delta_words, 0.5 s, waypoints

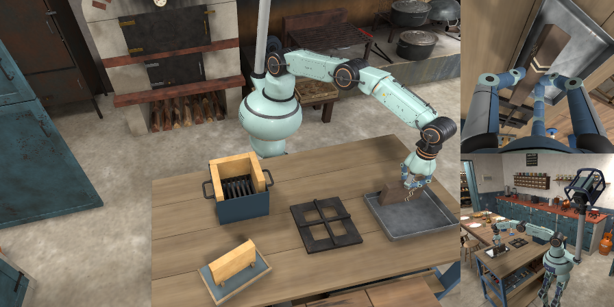R 594 888 704, -2 100 -1, 18 0 -98, 18, tips 0 -29 147, 7 9 142, -6 9 142. Base. Camera 1006, -6 69 72, 100 8 0

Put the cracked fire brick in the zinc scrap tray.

R left 1 down 1 away 2 tipaway 0 open 8t500495500i504503500m496503500 B500500500
